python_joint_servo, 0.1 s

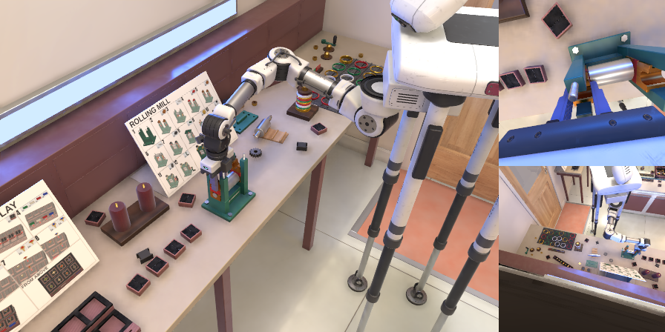R joints 29 101 -95 104 -80 82 96, 697 194 134, 0 1 -100, -38 -93 -1, 31. Torso joints 632. Base. Camera 380 1172 1110, 16 -73 -66, -98 -22 0
arm.servo_j([0.511, 1.760, -1.656, 1.824, -1.404, 1.432, 1.678])
arm.gripper.move(0.031)
torso.move(0.632)
base.move(0.000, 0.000, 0.000)

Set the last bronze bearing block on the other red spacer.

arm.servo_j([0.511, 1.757, -1.658, 1.826, -1.406, 1.430, 1.679])
arm.gripper.move(0.000)
